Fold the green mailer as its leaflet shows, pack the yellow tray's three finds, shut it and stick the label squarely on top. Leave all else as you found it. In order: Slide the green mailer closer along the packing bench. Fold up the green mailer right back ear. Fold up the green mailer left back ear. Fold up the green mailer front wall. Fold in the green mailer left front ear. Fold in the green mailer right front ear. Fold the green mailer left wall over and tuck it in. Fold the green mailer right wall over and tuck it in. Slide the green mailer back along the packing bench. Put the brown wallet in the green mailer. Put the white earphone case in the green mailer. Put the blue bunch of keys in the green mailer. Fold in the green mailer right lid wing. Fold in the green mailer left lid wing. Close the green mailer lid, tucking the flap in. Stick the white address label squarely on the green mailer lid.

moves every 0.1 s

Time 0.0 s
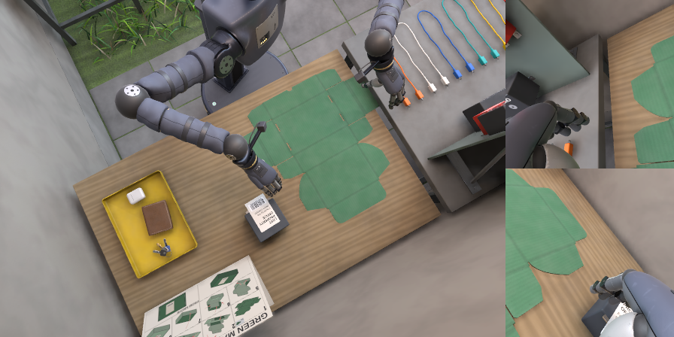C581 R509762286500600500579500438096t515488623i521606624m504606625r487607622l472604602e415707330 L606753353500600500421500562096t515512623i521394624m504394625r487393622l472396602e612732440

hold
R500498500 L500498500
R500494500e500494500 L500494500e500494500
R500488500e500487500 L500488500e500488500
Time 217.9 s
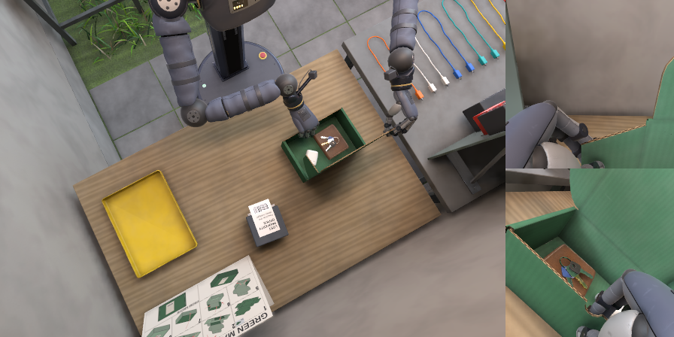C581 R550781332510599488563485424000t516542623i518554625m505553625r487551621l473550609e451746335 L610747320467573440430524568000t517462624i524450625m505448625r487453621l472451609e617718445

R500511500501502501500 L498498504504495503500
R502512500501503501500 L494497509508490507500
L491497511510485510500i495517492m500509495r501503499
L489499510511482513500i495516492r502505498
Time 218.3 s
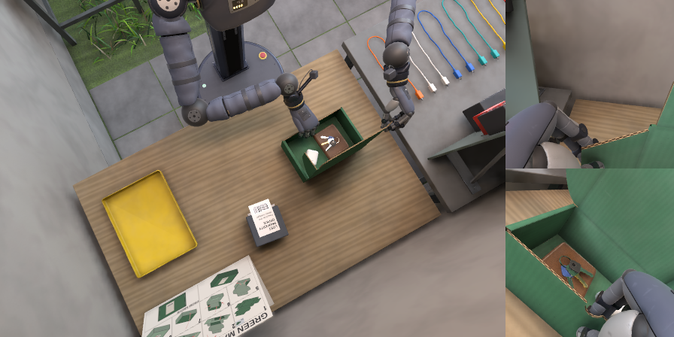C581 R550781332509599488562485423000t516542623i518554625m505552625r487551621l472550609e452746335 L607746324468576443418509557000t516462624i522450625m504448625r487451622l472451609e617717445

L487500508510480516500
L485500506508479517500i497515493r502507496
L483500504506479519500e497499484
R501512500 L482501503504480519500t503478491i498511495m500506497r501505497
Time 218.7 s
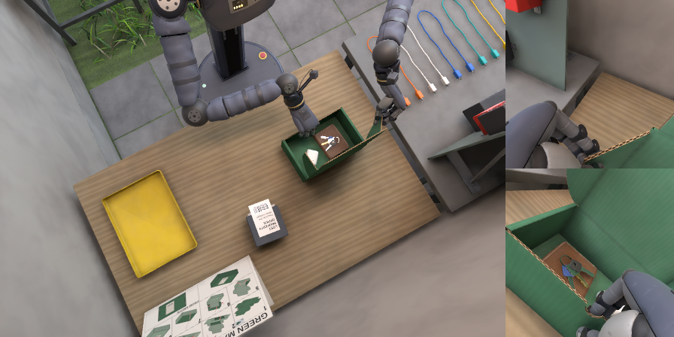C581 R550781332509599488562485423000t516542623i518554625m505552625r487551621l472550609e452746335 L602745327468575442407485532000t516463624i522451625m504449624r488451622l472451609e616717440

L479501500502487512500t501492497i499504498m500501499r500501500
L475501496501494504500t499500500i499500500m500499501r500499501l500499500
L472504490501498499500t499501500i500499500m500498501r500497501l500498500
L471507486500499498500i499502499m500499500r500498500
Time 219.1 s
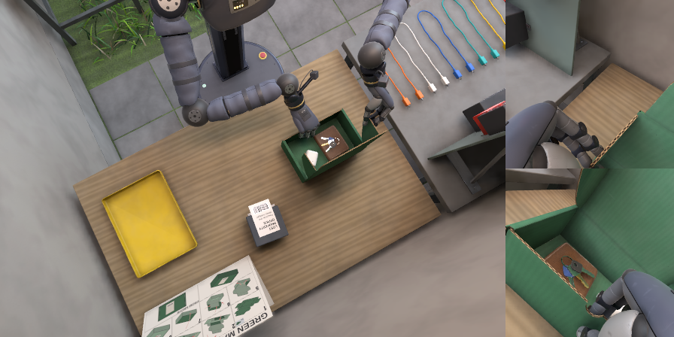C581 R550781332509599488561485423000t516543623i518554625m505553625r487551621l472549609e452746335 L592746326471573438404478518007t516467625i524443627m504447625r488449623l472449609e614719434

L473509482500499498500t500500499i499504498m500498499r500497500l500498500
L475511480500500498500t500500498i499504497m500496499r500496500l500496500e488505473
L478512478501500498500t499506499i499494498m500488501r500486500l499487500e487505473
L481512477501500498500t499500499i499498498m500494501r500490500l500490500e486504473
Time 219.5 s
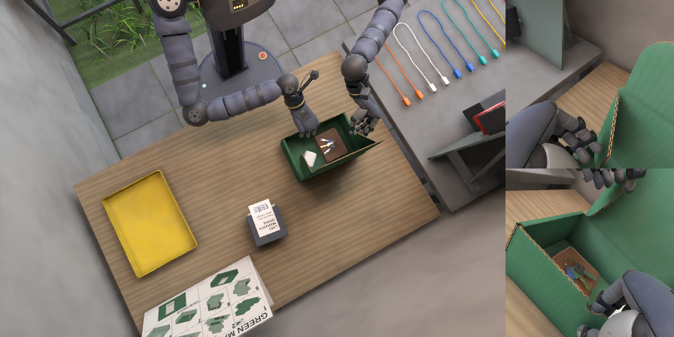C581 R550781332510599488561484423000t516544623i518556626m505553625r487550621l473549609e452746335 L584749318476574437403481515019t516472624i523437626m504439625r488440622l472441609e610721423

L487510477500499498500t499507500i499491497m500490500r500488499l500488500
L492508478500499498500t500502500i498495497m500495500r500494499l500492500
L496506480500499499500t500505500i498491498m500492500r500492500l500490500
L499504482500499499500i498492499r500495500
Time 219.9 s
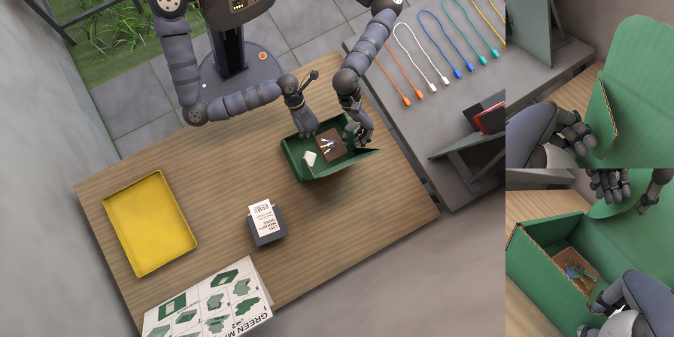C581 R550781332510599488561484423000t516544623i518556626m505553625r487550621l473549609e452746336 L580751310479574437402483514031t515476624i521429623m504431625r488430622l472428609e604723414

L500503488i498494500
Li499496501
Li499498502
Li500499502
Li500500502
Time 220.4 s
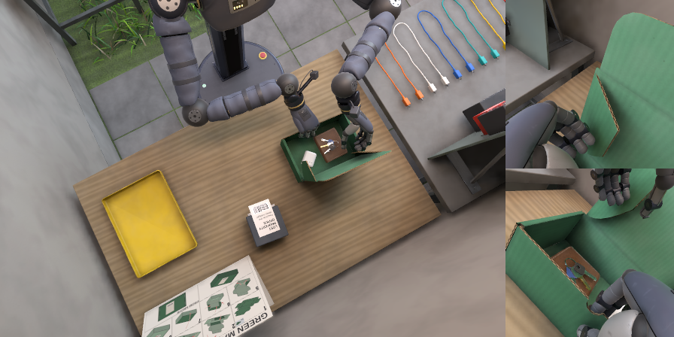C581 R550781332510599488561484423000t516544623i518556626m505553625r487550621l473549609e452746336 L580752308479575437402484513035t515478624i519426624m504429625r488428622l472426609e603723412

Li500500502
Li501501502
hold
hold
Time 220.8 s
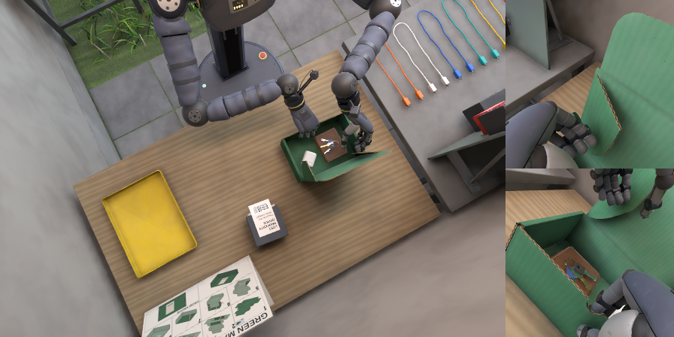C581 R550781332510599488561484423000t516544623i518556626m505553625r487550621l473549609e452746335 L580752308479575437402484513035t515478624i519427626m504429625r488428622l472426609e603723412

Li502501500
L501502497500501500500
L498501489500506500500i502501499
L495501482500511500500i501501499
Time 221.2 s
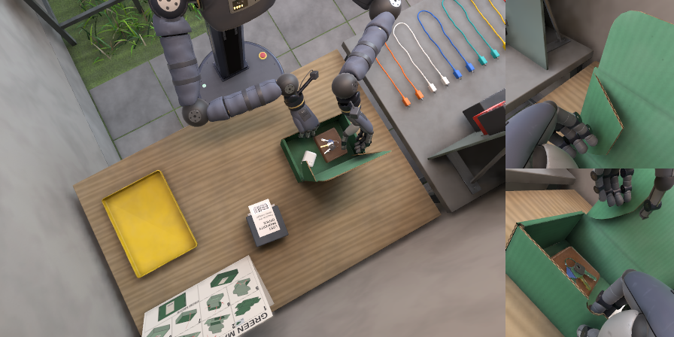C581 R550781332510599488561484423000t516544623i518556626m505553625r487550621l473549609e452746335 L580752306477575438403484516034t515478624i521428626m504429625r488428622l472426609e603723411

L496500486500508500500
L500501494500503500500i501500500
hold
hold
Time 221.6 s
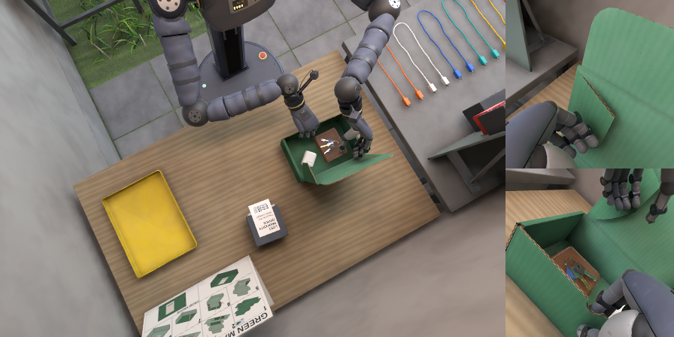C581 R550781332510599488561484423000t516544623i518556626m505553625r487550621l473549609e452746335 L579752303473575439404484523033t515478624i522430625m504429625r488428622l472426609e602722410

Li500498501
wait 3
Li500497500
L501501500
L498497510501501501500i500496500
R500510502 L495493522501502502500e512496516
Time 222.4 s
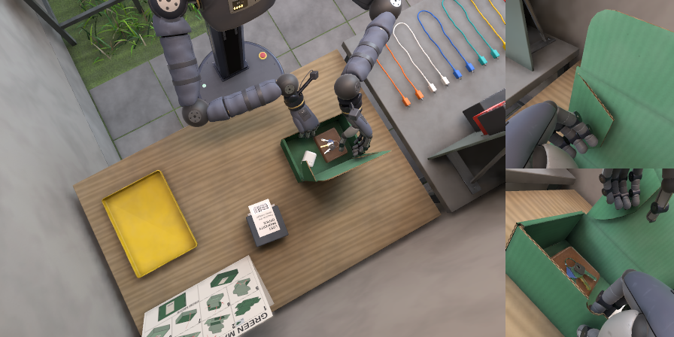C581 R550781332510599488561484423000t516544623i518556626m505553625r487550621l473549609e452746335 L578751306472575440404483524034t515478624i521428625m504429625r488428622l472426609e603722411

R500506502 L495492530500503503500e515496522
R500502502 L495493534500503503500e516497526
R500501502 L494492537500502503500e515498527
L492491537501502503500i500501500e513497525
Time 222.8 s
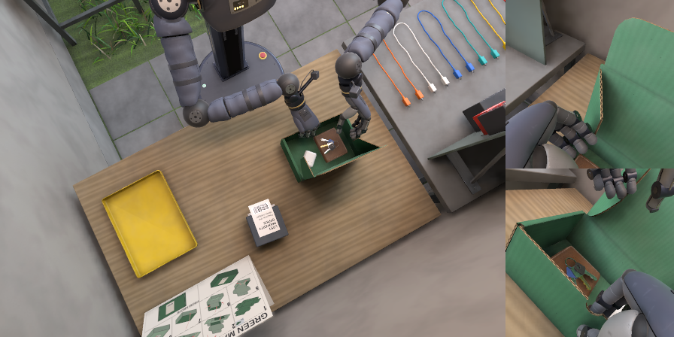C581 R550781332509599489561486422000t516544623i518556626m505553625r487550621l473549609e452746335 L575747321467573441406480527035t515478624i521426625m504429625r488428622l472426609e609721422

L494493524i500502500
L498497509
hold
hold
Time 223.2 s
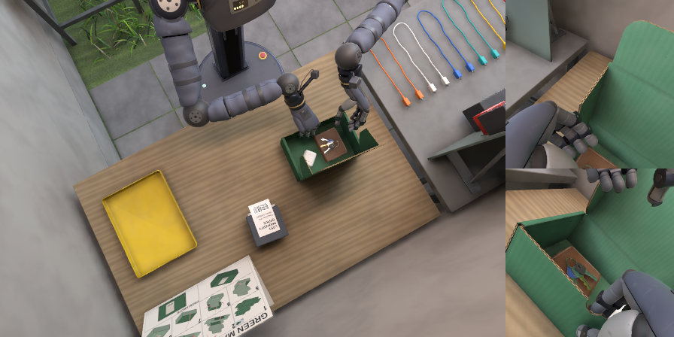C581 R550781333509599489561486422000t517544623i518556626m505553625r487550621l473549609e453746335 L574746325466574442406478528034t515478624i521428625m504429625r488428622l472426609e611720426

hold
hold
L499500501
hold
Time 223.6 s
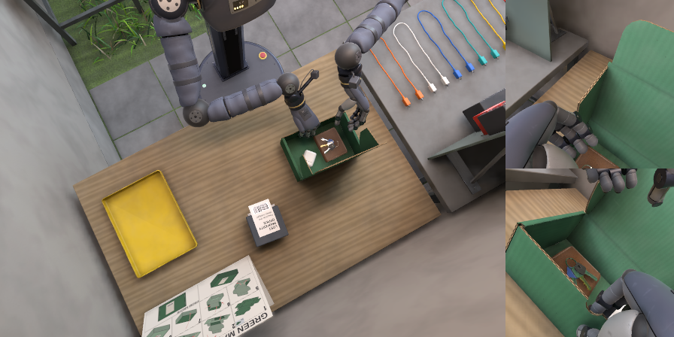C581 R550781333509599489561486422000t517544623i518556626m505553625r487550621l473549609e453746335 L574746325466574442406478528034t515478624i521428625m504429625r488428622l472426609e611720426

hold
L500501500
hold
hold
R500499499t501514494i502489496m500496498r500499500e500496498 L500493500499508493500t500499500i500501500r500503500l500502500
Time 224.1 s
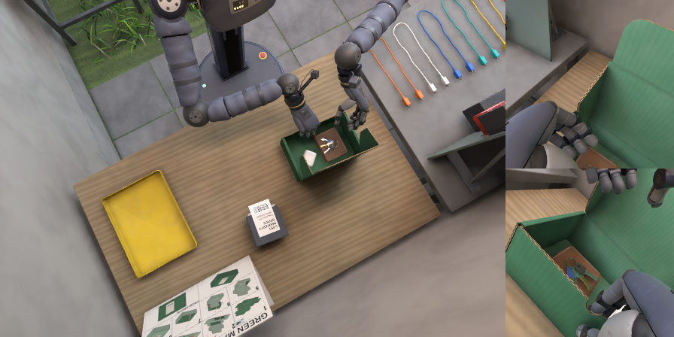C581 R550781333509599489561486422000t517544623i518556626m505553625r487550621l473549609e453746335 L574746325466574442406478528034t515478624i521428625m504429625r488428622l472426609e611720426

R500498499t500501500i500499500m500499500r500499500 L499485501498516487500t500492499i500505499m500502499
R500498500t500499500i499501500m500502500r500502500l500502500 L499482502497519484500t500499500i500501500m500501500
R500494500i499500500m500501500r500501500l500501500 L498483502497519484500t501492498i500504499m500503499
R498474499t500500499i500501499m500501499r500502500l500502500 L499482501498519484500t500502501i500500501m500501501
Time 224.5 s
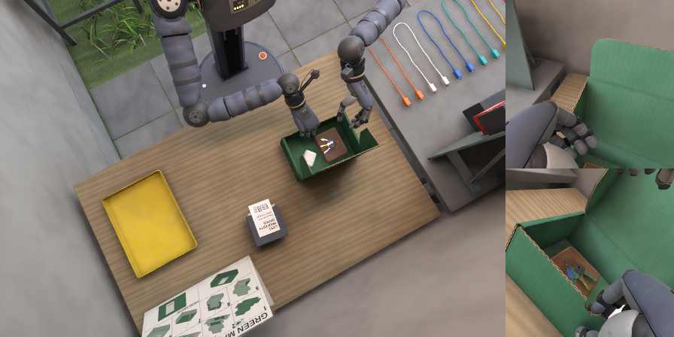C581 R550780332508599489561486422000t517541624i517558627m505555626r487551621l473550609e453745335 L573739326468579447414499551027t515473623i521431625m504430625r488431622l472428609e614716429

R494454496501499499500t500501499i500499499r500500499l500501500 L498482501498519483500t500496500i500502500m500501500
R477458487501496497500t499491500i500510500m500507500r500510500l498512501e473482485 L498482501498519483500t500491498i500505499m500502499
R460476477502493494500t498480500i500518500m500517500r500521501l499519501e443486486 L497482501498519484500t500502501i500499500m500501500
R448491470503491492500t498474501i501520500m500519500r500524501l499525501e423489493 L495481498498519484500m500500501
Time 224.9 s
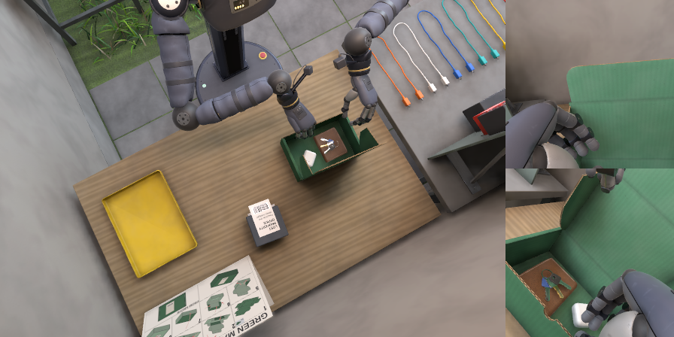C581 R542765327514599491565484425017t516532623i518566626m505563625r487562621l472561610e442739329 L573732327474585454434520573019t515468623i521435625m504432624r488431622l472428609e616710432

R444498468503490492500i502514499l500519500e417488502 L492479495498518483500m500499501e502482499
R445501468503490492500m500509500r500510500l501512499e418483510 L490476491499516482500t500503500
R446502469503490492500i502502500m499506500l501506499 L486474486501513483500
R447502467503489492500 L480473477502506485500
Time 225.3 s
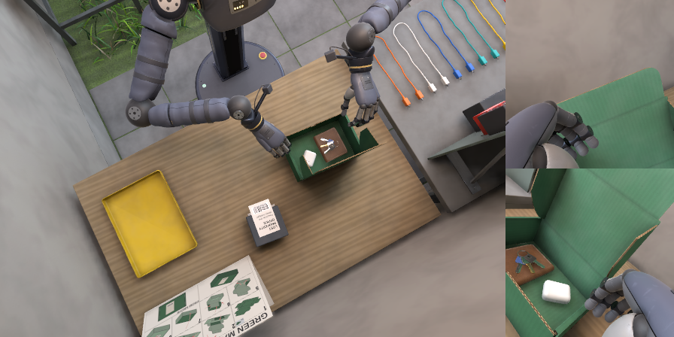C581 R519764314526597498573479435051t515514624i520580625m504579625r487580622l472581609e408732333 L569722323486590458460534585028t515475624i521431625m504431625r488431622l472428609e615702428

R453504464504489492500i501500500 L475473470503499487500
R477509458506489492500l500501500 L472474467503496489500
R503514453507489492500e514504493 L473475468503495490500
R523517452508489494500e539521486 L477481467503496490500
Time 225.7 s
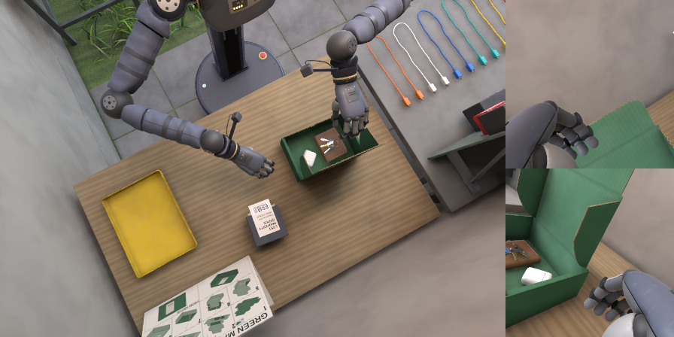C581 R508768297536593511580475446052t515513624i521580625m504581625r487580622l472583609e398726335 L559711310503592462463536586029t515475624i521431625m504431625r488431622l472428609e604693407

R532519454508488495500 L479486465502498491500t500499500i500501500m500502500r500501500l500502500
R534518461507489495500 L482494467501499493500t500497500m500501500r500502500l500503500e469487471
R532517468506491495500 L486501470499500496500t500499500m500501500r500501500l500501500
R533517477505492497500 L490507474499501497500t500497500i500502500m500501500r500501500l500502500
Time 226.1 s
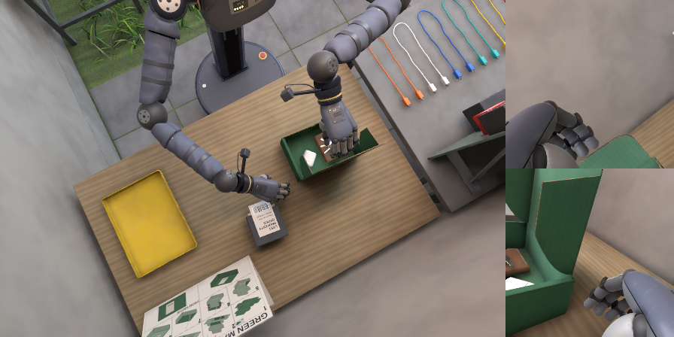C581 R522775280540588527586475456052t515513624i521580625m504581625r487580622l472583609e423736329 L551708296513592464466538586026t515473624i521432625m504433625r488432621l472430609e591687394

R541518495503495498500 L495514476t500499500r500501500
R546519512501498499500 L499521478499502499500t500495499i500502499m500502499
R535513520 L501525483t500501500i500501500m500501500
R520505520e502502502 L502523489t500498500i500503500m500504500r500504500l500504500
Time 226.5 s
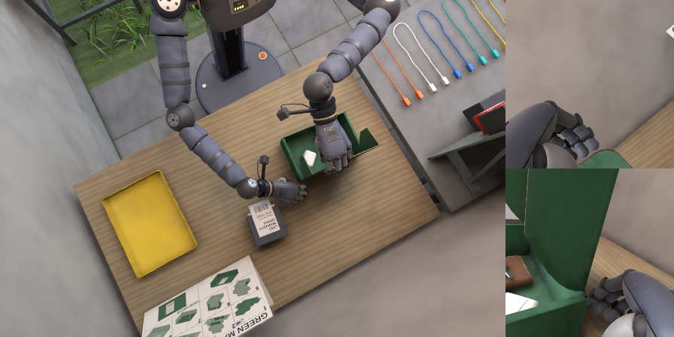C581 R539782283540586532588474460052t515513624i521580625m504581625r487580622l472583609e441739329 L551716286514592464468539586021t515470624i521434625m504434625r488433621l472432609e585692389

R507501513 L501515495t500498501m500504501r500505500l500505500
R501500505 Li500504500m500505500r500505500l501505500
Lt500496500i500504500m500505500r500505500l501505500
Lt500495500i500504501m500506500r500505500l500504500
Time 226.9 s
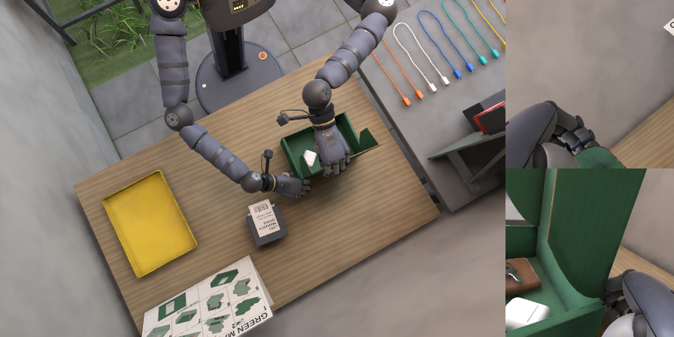C581 R541782286540586531588474459052t515513624i521580625m504581625r487580622l472583609e440739330 L551720285514592463468539586015t516468625i521438625m504439626r488439622l473437609e585694389

Lt499495500i500504500m500505500r500505500l500504500
Lt499495500i500505500m500506500r500505500l500504500
Lt500494500i500506500m500506500r500505500l500504500
Lt500499500i500505500r500505500l500499500
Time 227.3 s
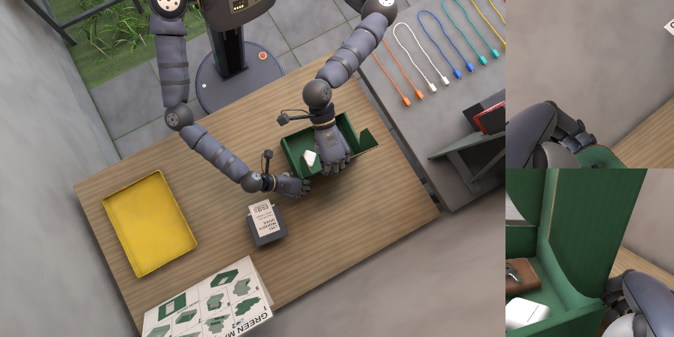C581 R541782286540586531588474459052t515513624i521581625m504581625r487580622l472583609e440739330 L551720285514592463468539586003t515464625i521444626m504447626r488446622l472442609e585694389

Lt500497499m500501499r500505500l501500500
Lt501485495i499505498m500503498r500502499l500501500
Lt503473489i499510495m501506497r500503498l500501500
Lt504466484i499514493m501508496r501505498l500501500
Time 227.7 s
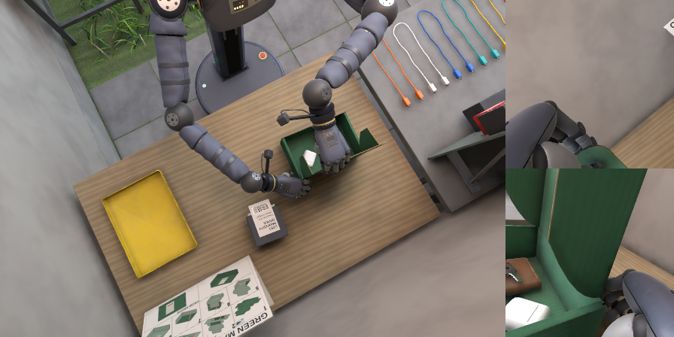C581 R541782286540586531588474459052t515513624i521581625m504581625r487580622l472583609e440739330 L551720285514592463468539586000t515463625i521447625m504448626r487448622l472442609e585694389

Lt504469484m501509495r501505498l501502499
Lt504469485i499514493
Ri501499500 Lm500510495r501506497
Ll500501500
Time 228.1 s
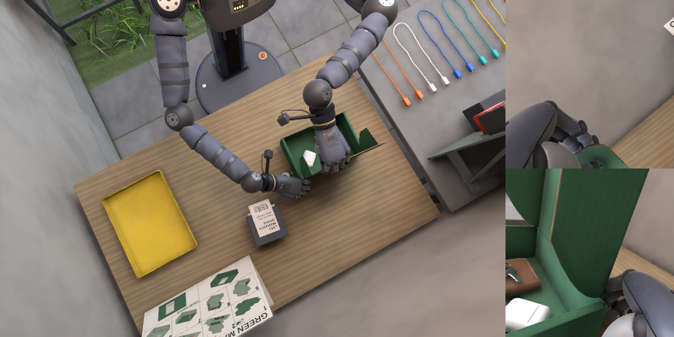C581 R541782286540586531588474459052t515513624i521581625m504581625r487580622l472583609e440739330 L551720285514592464468539586000t516461624i524448625m504448625r488448622l473443609e585694389

Li496514494m501509495r501505498
hold
L499498500
Ri500498501
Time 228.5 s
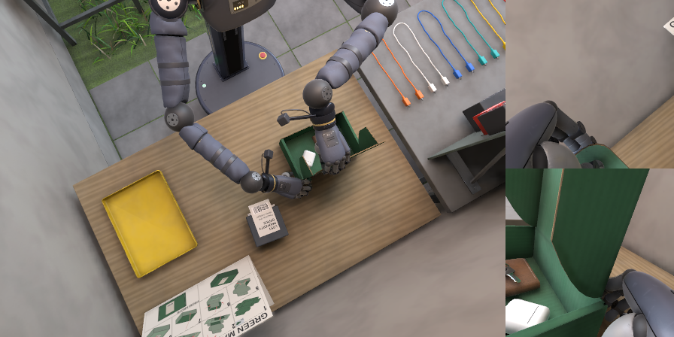C581 R541782286540586531588474459052t515513624i521581625m504581625r487580622l472583609e440739330 L551720285514592464468539587000t516460624i521447625m505448625r488448622l473443609e585694389

hold
hold
L496499509493498498500
L492500518487498495500
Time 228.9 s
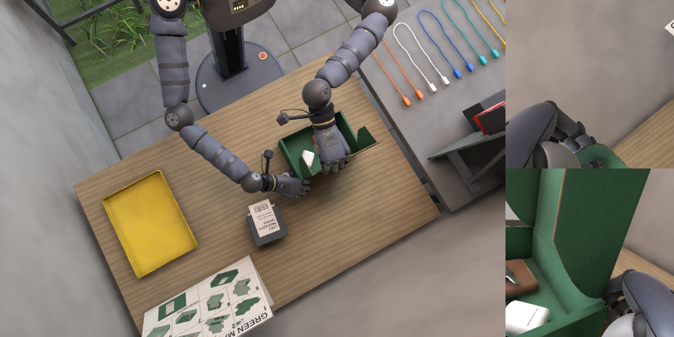C581 R541782286540586531588474459052t515513624i521580626m504581625r487580622l472583609e440739330 L551720285514592463468540586000t516460624i520447625m505448625r488448622l473444609e586694389

R500500501i500499499 L490505525482500493500e516510512
L489509527478501492500t502470485
L488516528476502492500
L489521526475502492500
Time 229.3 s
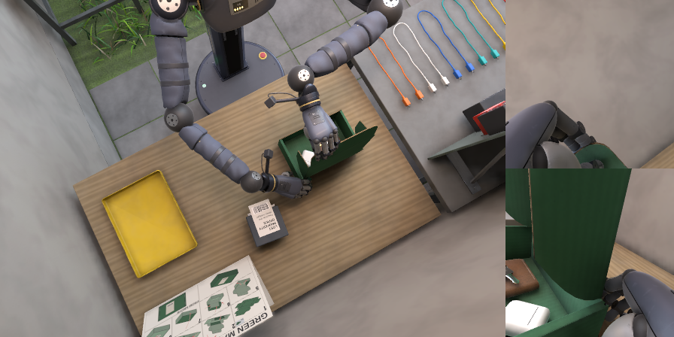C581 R541782286540586531588474459052t515513624i521580625m504581625r487580622l472583609e439740329 L545721296524572435476569568000t515460624i520446625m505448625r488448622l473443609e592701394

L491528522476502492500
Ri500499500 L494534517477500492500t502479491i500513495m500508496e497536503
L496538511478499492500t500494498i500505498m500504498r500502499e492536501
L498540507479500493500t500504501i499501499m500501499r500501499l500499500e488537500
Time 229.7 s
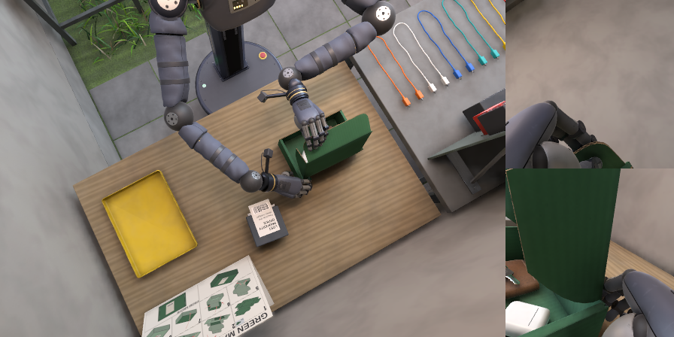C581 R541782287540586531587474459052t515513624i521581625m504581625r487580622l472583609e440739330 L542729304530541414487591539000t515457623i522444626m505445626r488446623l473444609e592714396

L499538503483500494500t500505500i499499499m500500499r500499499l500497500e488531499
L500530501488500496500t500501500i500501500m500502499r500501500l500499500
L501524500493499498500t500501500i500500499m500502499r501500500l500498500
L501519499497499499500t500504500i500496499m500498498r501497499l500494500
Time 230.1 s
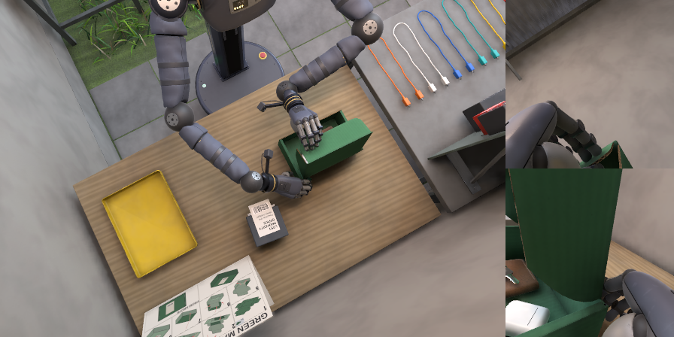C581 R541782286540586531588474459052t515513624i521580625m504581625r487580622l472583609e440739330 L541739305532520407493598519009t515464624i521442626m505439628r487442624l473442609e588725396

L502515498t500509500i500490500m500492499r500491498l500492500
L502512497t500505500i500495500m500500497r500494499l499496500
L502509498t500508500i500491499m499497497r500493498l499493500
Ri500501500 L501507499t500504500m499501496r500495498l500495500
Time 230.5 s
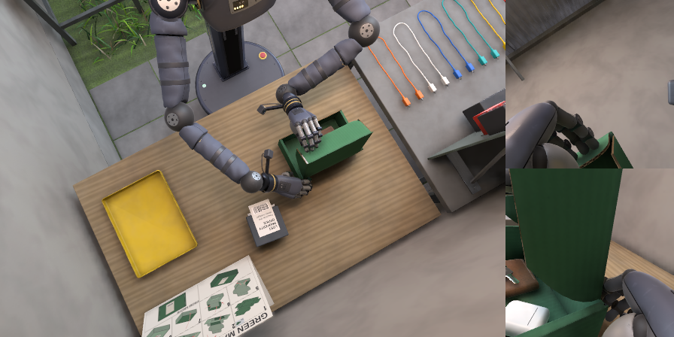C581 R541782286540586531588474459052t515513624i521580625m504581625r487580622l472583609e440739330 L541743305532519407494598518026t515472624i521432625m505429626r488432622l472434609e587727396

L501507500t500505500i500492499m499499497r500493498l500493500
L501507499t500505500i500493499m499499497r500493499l500494500
L501507499i500495500m500501498r500497500
L501503500503500501500t500503500r500500501l500497500
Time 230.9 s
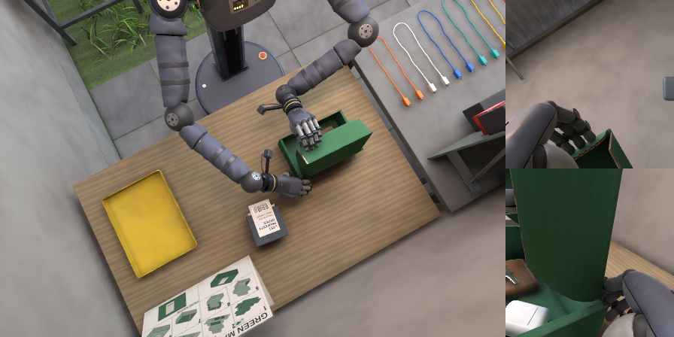C581 R541782286540586531588474459052t515513624i521581625m504581625r487580622l472583609e440739330 L541744305532520407494598518040t515477624i521423624m504422624r488424620l473426609e586728396

L497489507510499503500m500505499r500502501e509487502
L494472513519499506500t500504500m500504500r500500501l500496500e515474502
L493458512528499509500i500501501l500497500
L494452508534500511500t500506500i500499501m500498501r500496500l500495500e513472503
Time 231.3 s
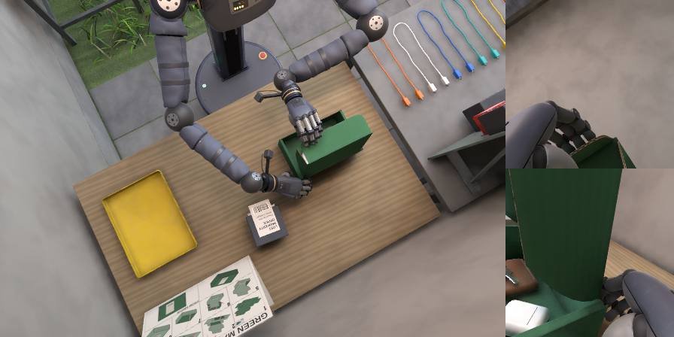C581 R541783286540586532588474459052t515513624i521581625m504581625r487580622l472583609e440739330 L539735309530545416485590542043t515481624i521422625m504424624r488424622l473422609e592719397

L498449500537500512500e504483499
L503451491538500513500t500504500i500498500m500496501r500496500l500497500e492489490
L507458480538500513500t500503500i500497500m500496501r500497500l500497500e482479480
L511467471537500513500
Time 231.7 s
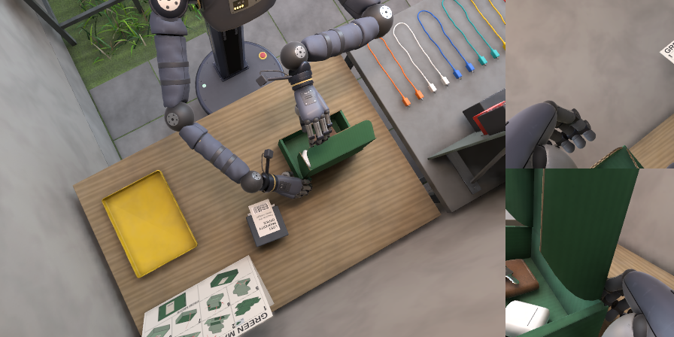C581 R541782286540586531588474459052t515513624i521581625m504581625r487580622l472583609e440739330 L540716307518586452471551581051t514486624i521420625m504420625r487419622l473417609e589711393

L512482466533501512500
L514497465528501510500
L512506473520500507500
L507505486
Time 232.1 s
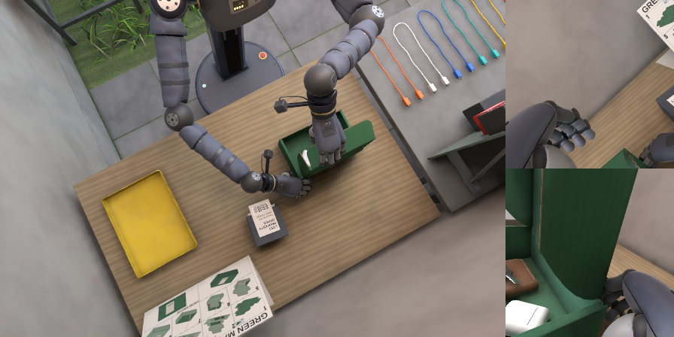C581 R541782286540586531588474459052t515513624i521581625m504581625r487580622l472583609e440739330 L544713295503600492468509594054t514487624i521419625m504419625r487418622l473416609e577699384

hold
hold
L501501501500500500500
hold
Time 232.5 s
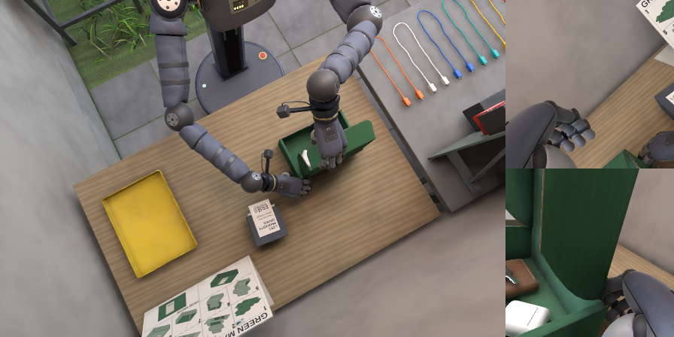C581 R541782286540586531588474459052t515513624i521581625m504581625r487580622l472583609e440739330 L545713295503600493468508594054t514487624i521419625m504419625r487418622l473416609e577699383

hold
L504509491501498500500
L508519486501497500500
L503524494501498500500
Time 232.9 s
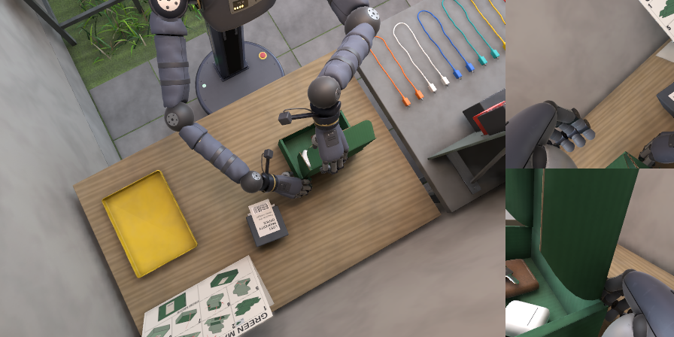C581 R541782286540586531588474459052t515513624i521581625m504581625r487580622l472583609e440739330 L546717292502600494466506594054t514487624i521419625m504419625r487418622l473416609e575700382

L495524510
L485526531e518520511
L478531547t501501500
L477536548
